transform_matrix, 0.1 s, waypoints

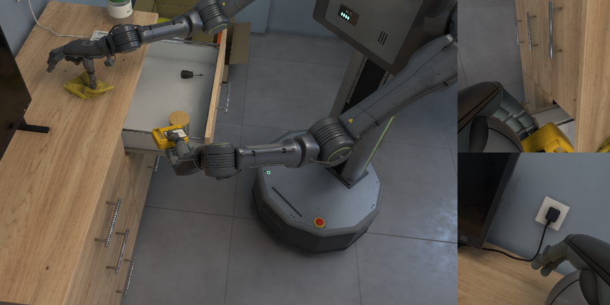R 788 -606 843, 43 -17 -89, 57 -71 41, 114, tips 17 -26 142, 28 119 149, 7 119 149, -12 48 78, -25 47 71. L 708 -137 914, -19 -97 -14, -21 -10 97, 20, tips 18 -36 148, 25 -74 149, 5 -74 149, -14 -73 145, -33 -72 130. Camera 1109 498 1863, -43 -43 -80, -77 64 7
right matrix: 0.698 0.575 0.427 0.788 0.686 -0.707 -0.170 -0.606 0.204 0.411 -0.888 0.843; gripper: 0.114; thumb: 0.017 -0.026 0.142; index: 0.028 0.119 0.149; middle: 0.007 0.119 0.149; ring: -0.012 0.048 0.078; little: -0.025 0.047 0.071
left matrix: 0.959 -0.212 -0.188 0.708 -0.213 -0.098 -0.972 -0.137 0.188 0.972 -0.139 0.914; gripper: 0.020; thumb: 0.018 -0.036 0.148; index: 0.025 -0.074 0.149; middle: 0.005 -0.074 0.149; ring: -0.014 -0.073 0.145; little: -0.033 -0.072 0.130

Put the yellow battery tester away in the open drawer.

right matrix: 0.663 0.618 0.423 0.780 0.721 -0.679 -0.137 -0.586 0.202 0.396 -0.896 0.918; gripper: 0.110; thumb: 0.019 -0.008 0.148; index: 0.028 0.118 0.149; little: -0.026 0.047 0.069
left matrix: 0.957 -0.224 -0.187 0.707 -0.214 -0.105 -0.971 -0.137 0.198 0.969 -0.149 0.914; gripper: 0.006; thumb: 0.017 -0.062 0.139; index: 0.024 -0.057 0.143; middle: 0.006 -0.067 0.147; ring: -0.015 -0.069 0.143; little: -0.032 -0.071 0.129
